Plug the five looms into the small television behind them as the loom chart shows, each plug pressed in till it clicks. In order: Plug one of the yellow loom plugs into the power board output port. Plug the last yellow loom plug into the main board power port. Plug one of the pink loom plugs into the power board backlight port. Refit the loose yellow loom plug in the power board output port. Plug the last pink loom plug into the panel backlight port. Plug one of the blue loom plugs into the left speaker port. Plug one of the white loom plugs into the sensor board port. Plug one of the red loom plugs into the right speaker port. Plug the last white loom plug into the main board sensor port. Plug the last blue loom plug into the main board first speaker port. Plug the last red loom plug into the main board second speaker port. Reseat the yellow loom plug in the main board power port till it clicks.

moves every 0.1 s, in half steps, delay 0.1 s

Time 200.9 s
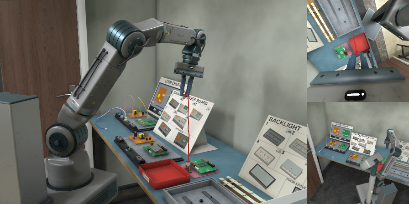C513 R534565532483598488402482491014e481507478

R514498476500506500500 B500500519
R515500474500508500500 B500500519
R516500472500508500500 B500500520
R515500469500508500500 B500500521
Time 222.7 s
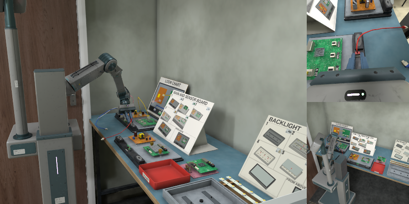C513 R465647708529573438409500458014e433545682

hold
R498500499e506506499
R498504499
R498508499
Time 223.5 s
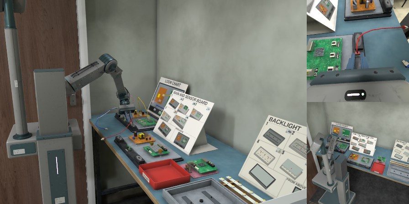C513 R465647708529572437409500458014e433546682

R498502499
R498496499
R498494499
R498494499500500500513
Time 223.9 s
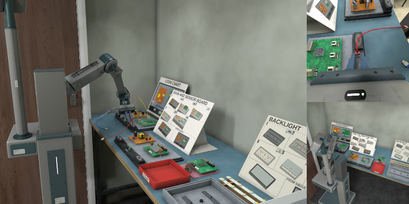C513 R465647708529572437409500458014e433545682

hold
hold
hold
hold
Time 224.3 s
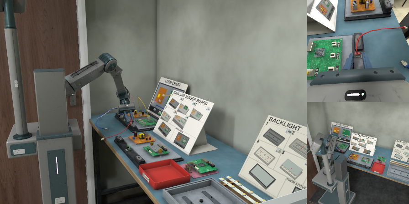C513 R465646708529572437409500458027e433545681

R500500500
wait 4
R500502500
hold
hold
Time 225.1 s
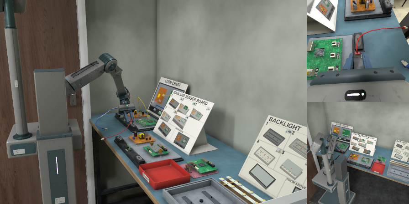C513 R465647708529572437409500458027e433545682

hold
R500492500
R499480502
R497462505502498504500
R492446509503496509500
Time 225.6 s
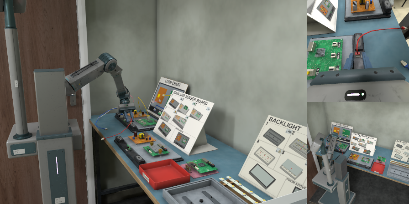C513 R465645708529572437409500458027e432544681

R483426515507492519500e492456466
R472416524512486529500e492450454
R459410533518480541500e493448445
R448412542525474550500
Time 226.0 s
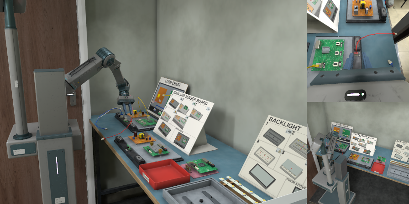C513 R461631711523579442412491453027e431535675

R435428551527468549500
R425446558529466546500
R413470570530464542500
R405486578531462537500e513510492
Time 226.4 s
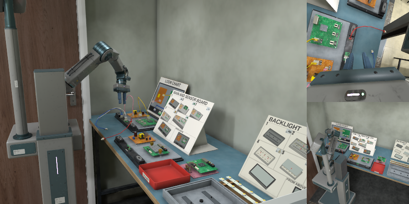C513 R449616721504592461431475432027e429527665

R399500584533460534500
R397506583534460532500
R401518581533462527500
R404532580531466523500
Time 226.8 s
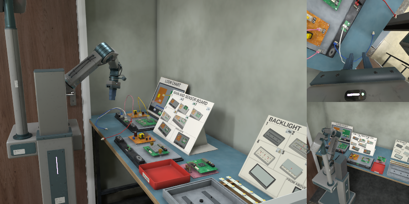C513 R429615737489598481460478411027e432529665

R410554577527470518500e521552538
R417574570523476515500
R429592561518482512500
R441598552515486510500
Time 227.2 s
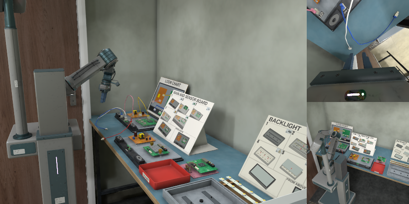C513 R410625753478597496483492402027e435539673

R457590539510490507500
R473574526508494503500
R487550513
R495532504e504522508
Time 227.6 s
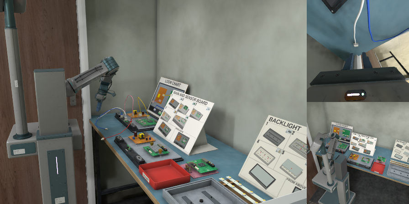C513 R400642761473596501491499400027e436551682

R500514500500500500500
hold
R500500500
hold
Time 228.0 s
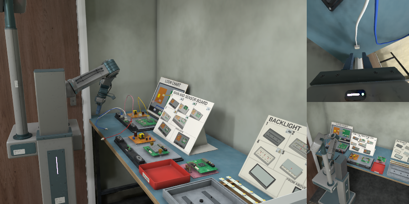C513 R400646762473596502492500400027e436554683

hold
hold
hold
R499512502
R499524502500502500500
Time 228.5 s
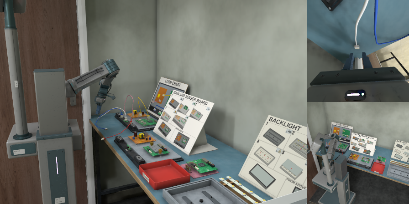C513 R400647762473596502492500400027e436554684

R502530501
R507528500501502498500
R507522500
R507514500
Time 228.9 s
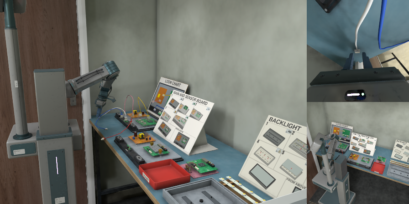C513 R401653762474596503490500400027e436556685

R504506501
R503502499
hold
hold
R500500500500500500473
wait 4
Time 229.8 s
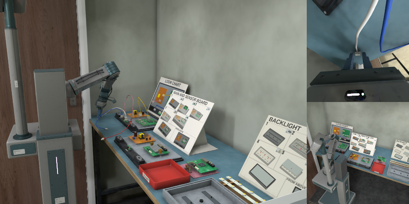C513 R401654762474596503490500400027e437557685

hold
hold
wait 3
R501492498
R504480498498502499500
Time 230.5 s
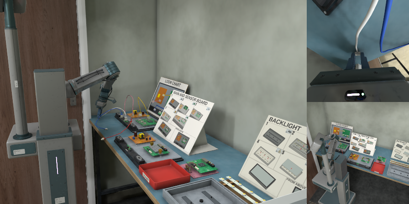C513 R401654762474596503490500400016e437557685

R513460492498506496500
R523442487496512492500
R536422478493518488500e491438467
R547412473492526487500
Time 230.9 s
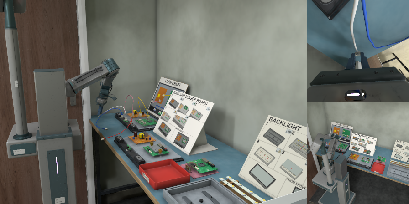C513 R404647760477597503486499401016e436551682

R557408468490536486500
R561410466490546486500
R564414465490558486500
R565416464492566487500e469432456
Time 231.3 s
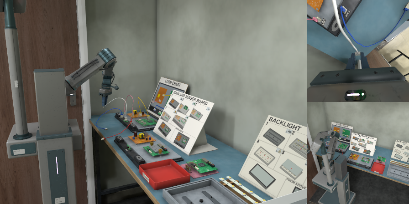C513 R415628754487599501462496408016e432535673

R566418465493572488500
R566424462492574490500
R562432464496574492500
R558442467497576493500
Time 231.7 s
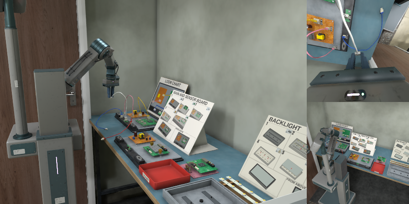C513 R430609746496600500418497443016e423519663

R554458469499578497500e477470473
R549470470502580501500e483478475
R548478472502582504500e487482477
R545480472504584505500e484482480
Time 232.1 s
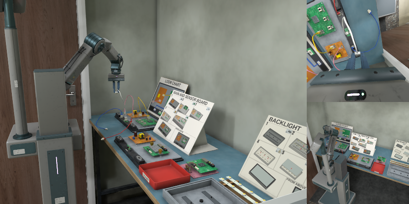C513 R440602740499600502401499489016e419515659

R543482471504582505500e486484481
R543482471503582507500e488486482
R543484471503582509500e491488484
R542488473503582509500e493490486
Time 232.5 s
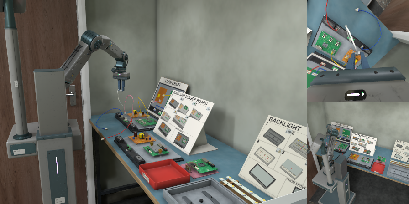C513 R449597734497600506412495547016e417511655

R543494471504582512500
R540502472507582514500
R539512471509580518500
R536518471512578522500
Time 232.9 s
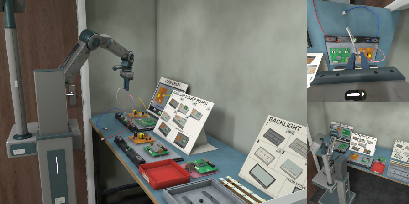C513 R458596728494599512454486588016e416510652

R534520470512578525500e515504474
R534522470511578527500e518508473
R534526470509576530500e520512477
R535530476508574532500e525516481
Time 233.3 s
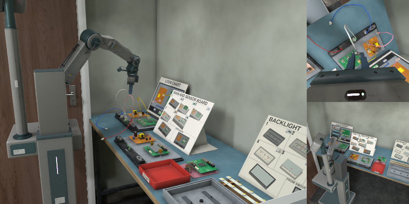C513 R465600722488596526511476596016e418510647

R535540483508570534500
R535554490512566537500
R535572502513558538500
R536586512515552539500
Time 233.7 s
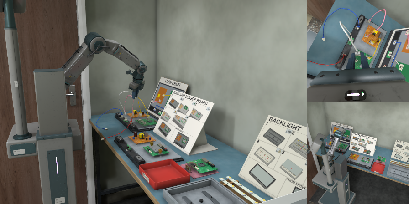C513 R472609719481590539562480576016e425515643

R530596520514544536500
R523596523514536533500e572584490
R515586524511526527500e560578492
R509570523508518517500e545566497
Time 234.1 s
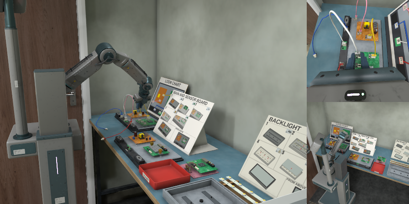C513 R478627722474579555586494550016e440530642

R504548515504510508500e526542501
R500528507502504504500
R499512502
hold
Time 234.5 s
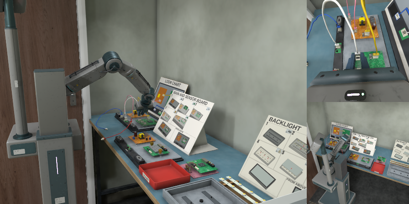C513 R480639725472575560591500542016e446540642

hold
hold
hold
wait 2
R501504496
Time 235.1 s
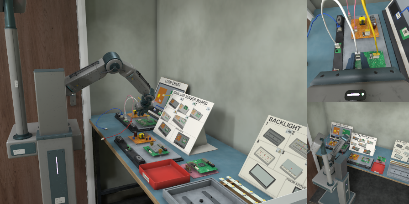C513 R480639725472575560591500542016e446541642

R501508491
R502514489
R502514494
R502514497
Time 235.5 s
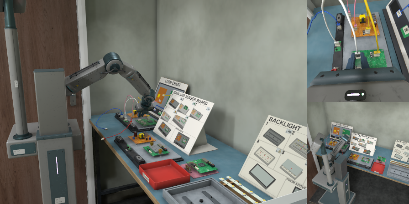C513 R480641724472575560591500542016e447542641

R501512498
R500510500
R500510500
R500514500
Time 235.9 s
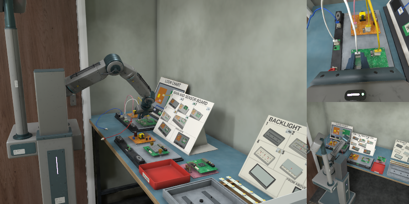C513 R480643724472575560591500542016e448543641

R500520500
R500526500
R500530500
R500524500
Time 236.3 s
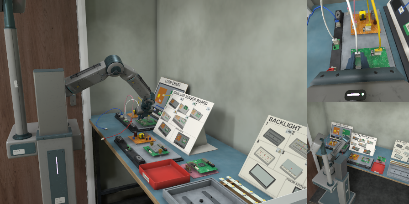C513 R480645724471574561591500542016e449545641

R500520500
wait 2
R500510500
R500500500
hold
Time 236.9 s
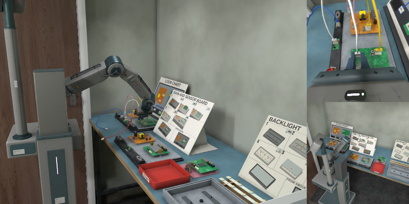C513 R480645724471573562591500542016e449546641

R500498500498500499513
hold
hold
R498500499
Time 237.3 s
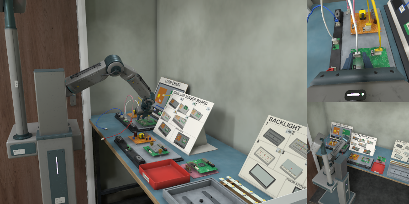C513 R480645724472575560591500542029e448544642

hold
hold
hold
R503492495
R505482489
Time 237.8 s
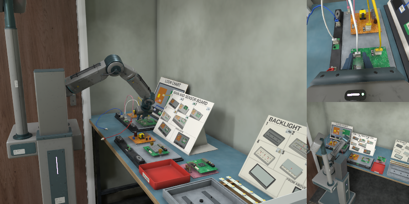C513 R480645724472575560591500542029e448544642

R504466479498500496500
R498450467494498491500
R478436457487496484500
R459430449478492476497
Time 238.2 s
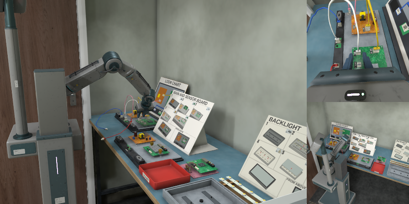C513 R481639719474576559590498543029e445538640

R436436448467488463500e392378517
R419450451458484458500
R413472461454482457500
R416490471451482458500e376428571
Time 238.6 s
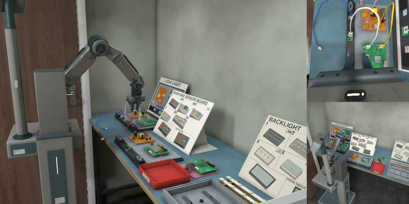C513 R469626709490591540585487551026e425515642

R423504478453484462500
R431510481457484467500
R435512483458486470500
R436518484458488470500
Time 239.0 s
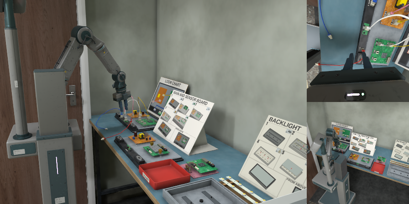C513 R453626703513599510574483565026e402504656

R436526488458488470500
R437530490458488470500e435516584
R435540490456488468500e435532598
R429556491452488463500e428556623
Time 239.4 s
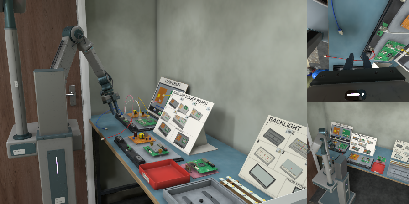C513 R439631700537591481564490576026e383506676

R432564493454488465500
R446562495464492471500
R467548495476496482500
R485534497487498491500
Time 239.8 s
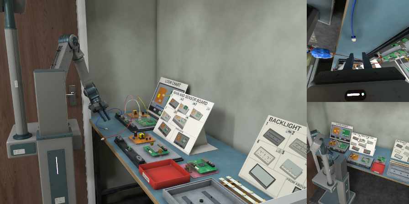C513 R427642699556574462558498582026e372517695

R494520501
hold
hold
hold
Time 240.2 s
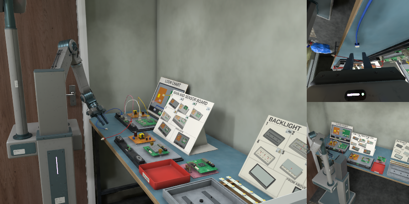C513 R425647699559569459557500582026e369523702

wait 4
R500510500
R500520500
R499530502
R499530502
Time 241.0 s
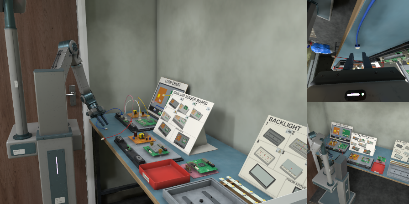C513 R425649699559569459557501582026e369525703

R500524500
R500516500
R500508500
hold
